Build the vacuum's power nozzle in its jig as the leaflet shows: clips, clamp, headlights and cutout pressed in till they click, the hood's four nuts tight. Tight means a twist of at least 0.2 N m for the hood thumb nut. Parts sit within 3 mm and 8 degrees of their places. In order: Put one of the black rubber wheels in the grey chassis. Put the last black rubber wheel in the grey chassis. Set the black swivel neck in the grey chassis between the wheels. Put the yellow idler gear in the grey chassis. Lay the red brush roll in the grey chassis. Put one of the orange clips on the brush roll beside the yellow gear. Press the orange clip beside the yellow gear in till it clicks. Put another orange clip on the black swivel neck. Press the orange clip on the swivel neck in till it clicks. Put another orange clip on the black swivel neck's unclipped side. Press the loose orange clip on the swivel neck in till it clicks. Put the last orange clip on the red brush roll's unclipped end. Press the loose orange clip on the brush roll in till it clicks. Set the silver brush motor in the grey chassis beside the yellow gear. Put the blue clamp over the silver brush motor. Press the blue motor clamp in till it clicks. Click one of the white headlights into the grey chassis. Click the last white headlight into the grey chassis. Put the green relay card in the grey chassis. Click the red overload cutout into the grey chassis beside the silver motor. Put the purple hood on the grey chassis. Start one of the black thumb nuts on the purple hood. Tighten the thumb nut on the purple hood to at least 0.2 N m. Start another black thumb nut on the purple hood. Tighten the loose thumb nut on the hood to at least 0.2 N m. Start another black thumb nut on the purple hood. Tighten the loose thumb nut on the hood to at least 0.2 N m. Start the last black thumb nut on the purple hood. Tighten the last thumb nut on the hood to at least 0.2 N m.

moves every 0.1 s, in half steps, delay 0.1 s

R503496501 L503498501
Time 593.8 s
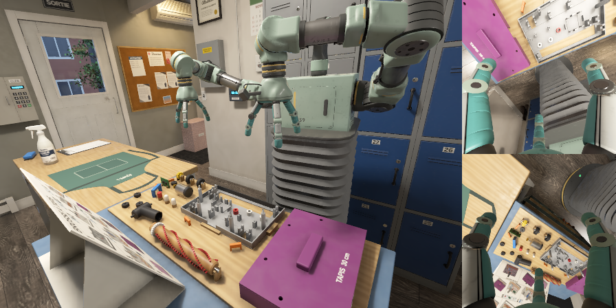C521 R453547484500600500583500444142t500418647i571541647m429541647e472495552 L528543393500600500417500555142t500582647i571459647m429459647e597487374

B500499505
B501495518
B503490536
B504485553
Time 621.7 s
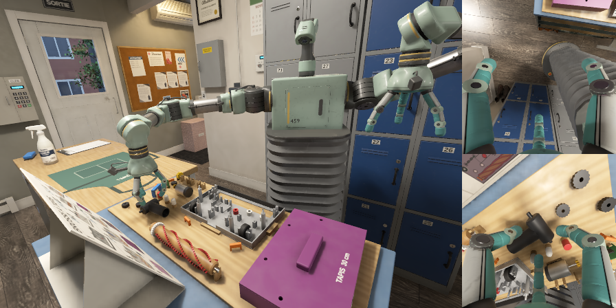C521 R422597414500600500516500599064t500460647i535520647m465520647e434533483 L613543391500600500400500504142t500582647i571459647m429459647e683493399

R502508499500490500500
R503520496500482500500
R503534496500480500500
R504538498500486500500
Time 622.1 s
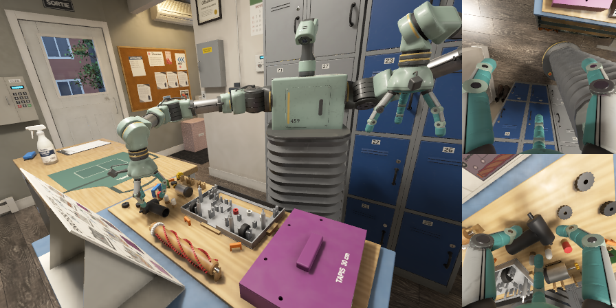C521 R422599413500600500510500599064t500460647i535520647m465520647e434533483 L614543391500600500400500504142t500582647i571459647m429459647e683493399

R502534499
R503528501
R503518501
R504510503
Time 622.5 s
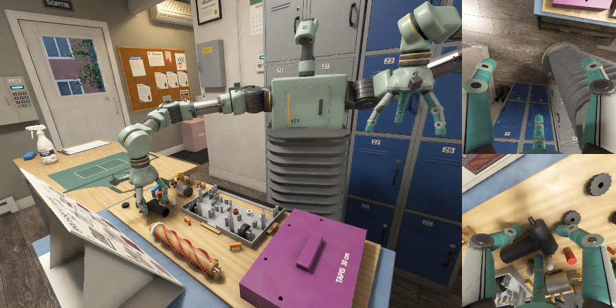C521 R422605413500600500506500600064t500460647i535520647m465520647e435535482 L613543391500600500400500504142t500582647i571459647m429459647e683493399

hold
R503498501
hold
Rt500505500i495497500m505497500
hold
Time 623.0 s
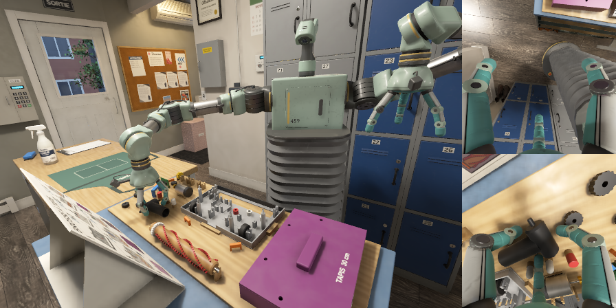C521 R422606413500600500506500600064t500460647i535520647m465520647e435536482 L613543391500600500400500504142t500582647i571459647m429459647e683493399

Rt500505500m505497500
Rt500505500i495497500m505497500
Rt500505500i495497500m505497500
Rt500505500i495497500m505497500
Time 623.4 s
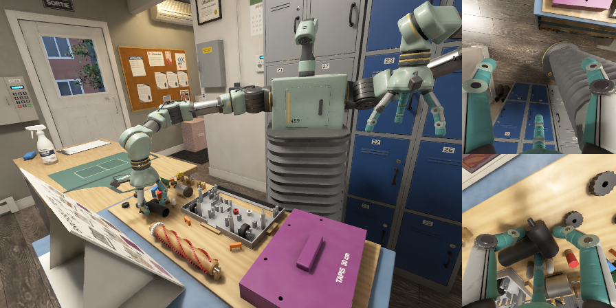C521 R422606413500600500506500600051t500467647i529517647m471516647e435536481 L613543391500600500400500504142t500582647i571459647m429459647e683493399

Rt500500501i498499500m505497500
Rt500499500i499500499m506497499
Rm506497499
Rm506497499
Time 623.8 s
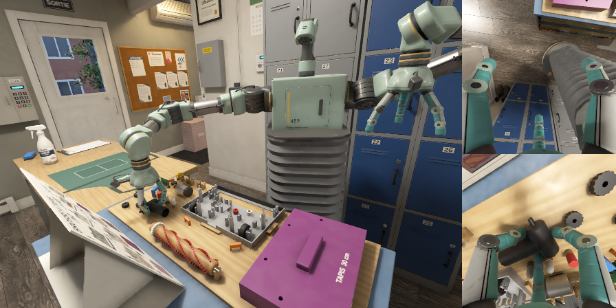C521 R422606413500600500506500600046t500468647i528516647m475514647e435536481 L614543391500600500400500504142t500582647i571459647m429459647e683493399

Rt500505499i494497498m505498498
Rt500510497i488493496m511495495
Rt500514495i482490493m516492492
Rt500513495i481490492m517492492
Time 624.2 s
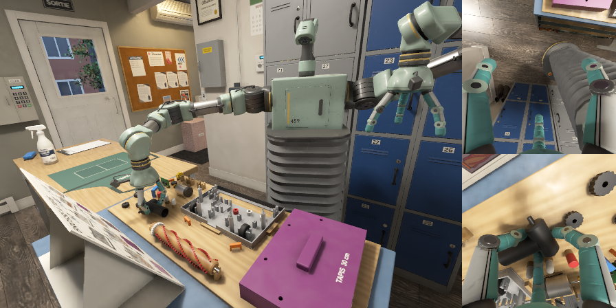C521 R422606413500600500506500600042t500471646i528515646m477512646e435536481 L613543391500600500400500504142t500582647i571459647m429459647e683493399

Rt500512496i481490493
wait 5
R503494501
hold
hold
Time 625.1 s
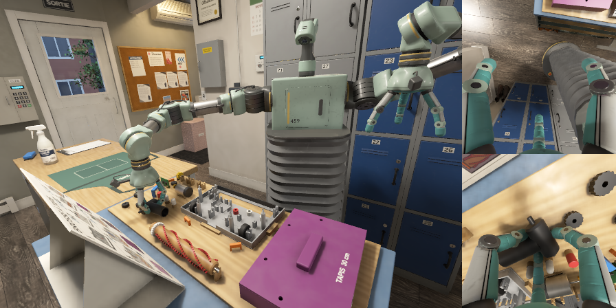C521 R422606413500600500506500600040t500472646i527515646m478511646e435536481 L613543391500600500400500504142t500582647i571459647m429459647e683493399

R503496501
hold
R503492501
R503468501
R506438499500502500500
R522406494501522502500
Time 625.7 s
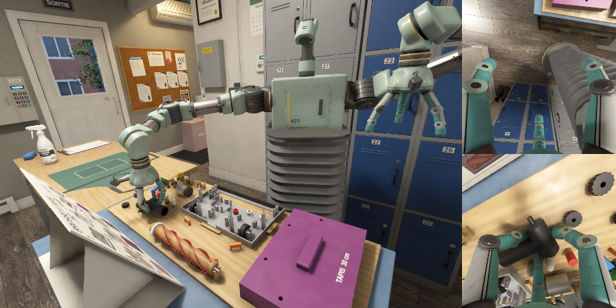C521 R422604412500600500506500600040t500472646i527515646m478511646e435536481 L613543391500600500400500504142t500582647i571459647m429459647e683493399

R545392487501548502500i481490492m516494493
R580402472501574502500
R610424460501590502500
R632454451503598501500
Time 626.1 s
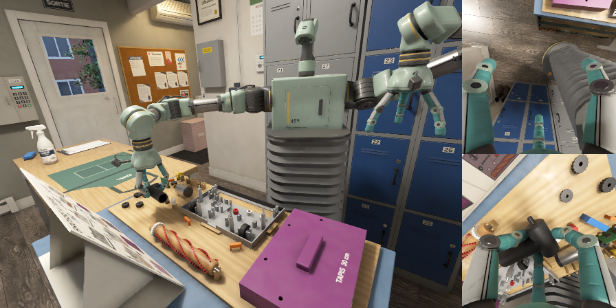C521 R430588410500600500534500594040t500472646i527515646m478512646e434531481 L613543391500600500400500504142t500582647i571459647m429459647e683493399

R639476448502602499500
R644490448502602499500
R644498448500602500500
R644500448501602502500
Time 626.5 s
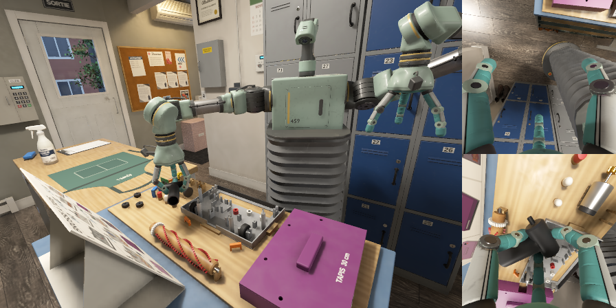C521 R453584400499600501580500560040t500472646i527515646m478512646e436532470 L614543390500600500400500504142t500582647i571459647m429459647e683493399

R642506449502602499500
R633522453502600499500
R616544459502592499500
R578562473500566500500
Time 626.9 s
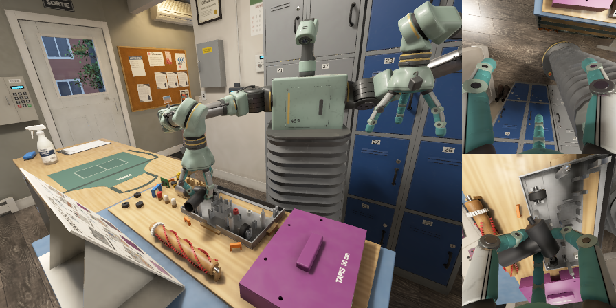C521 R476586392500600502600500506040t500472646i527515646m478512646e442538454 L614543390500600500400500504142t500582647i571459647m429459647e683493399

R544566485500538500500
R514546497
R505524502
hold
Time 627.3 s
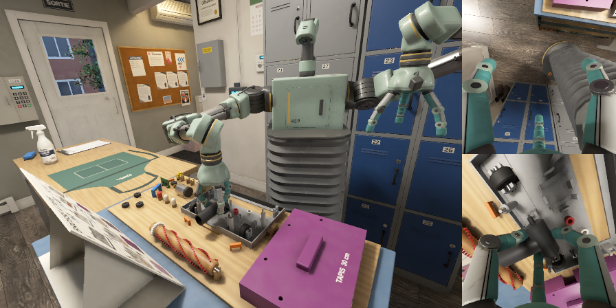C521 R484596389500600503598500483040t500472646i527515646m478512646e447547447 L614543390500600500400500504142t500582647i571459647m429459647e683493399

hold
R501496502
hold
hold
R499496503
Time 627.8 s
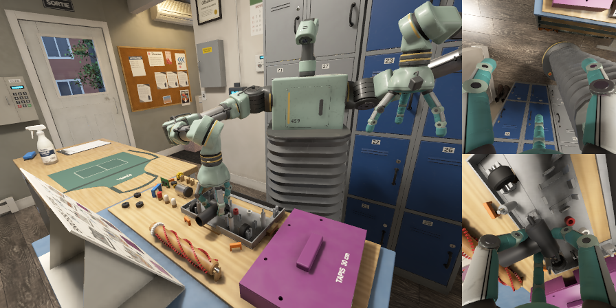C521 R484597389501600503598500483040t500472646i527515646m478512646e447548447 L614543390500600500400500504142t500582647i571459647m429459647e683493399

R497498504
hold
R499498503m516495494
hold
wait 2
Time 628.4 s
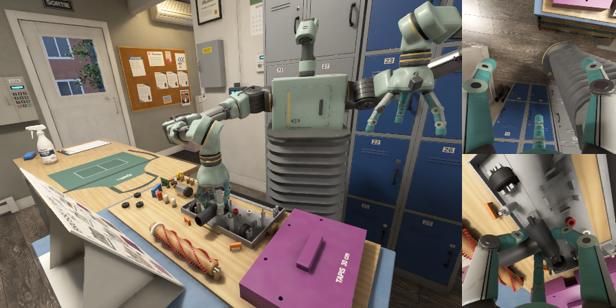C521 R483597389501600503599500483040t500472646i527516646m478512646e447548447 L614543391500600500400500504142t500582647i571459647m429459647e683493399

R501500502
R501502502
R501506502
R501508502
R501510502
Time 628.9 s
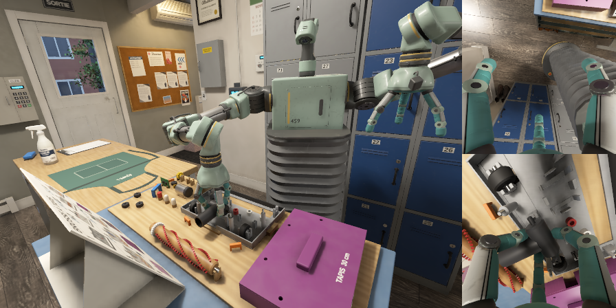C521 R483598389501600503599500483040t500472646i527516646m478512646e447548447 L614543391500600500400500504142t500582647i571459647m429459647e683493399

R501512502
R501510502
R501510502
R501510502
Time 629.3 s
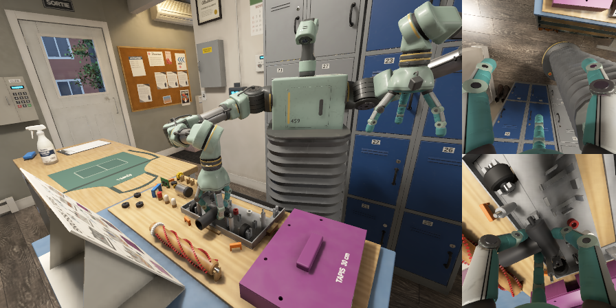C521 R483600389501600503599500483040t500472646i527516646m478512646e447549448 L614543391500600500400500504142t500582647i571459647m429459647e683493399

R501510502i480490492
R501510502
R501510502
R502510504
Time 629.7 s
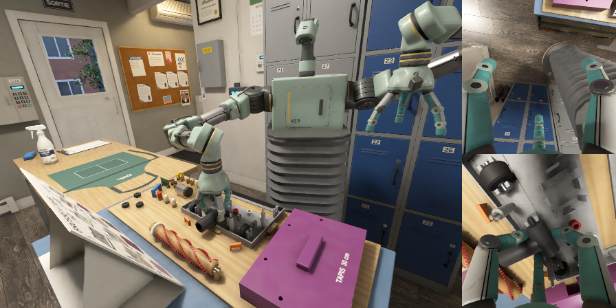C521 R483602389501600503599500483040t500472646i527516646m478512646e448550448 L614543391500600500400500504142t500582647i571459647m429459647e683493399

R502508504
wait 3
Rt500505498i490495496m508497497
R501496502t500501500i499500500m501500500
Rt500498500i501501500m499501500
R501490502t500497500i502501500m498501500
R501466502t500496500i503502500m497502500
